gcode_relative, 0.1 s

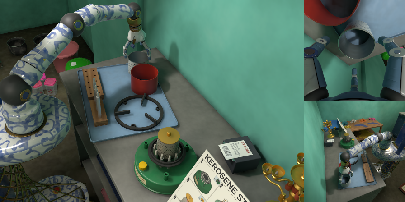R 615 386 129, 14 9 -99, -57 82 0, 127, tips 0 -72 147, 61 36 147, -62 36 147. Base. Camera 284 -960 1052, 22 70 -68, 96 -26 4

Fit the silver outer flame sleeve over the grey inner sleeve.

G91 G1 X-0.5 Y0.3 Z-3.3 A0.0 B0.0 C0.0 S121.8
M100 (thumb) 0.0 2.5 0.5
M100 (index) -2.3 -1.7 0.6
M100 (middle) 2.8 -1.6 0.9
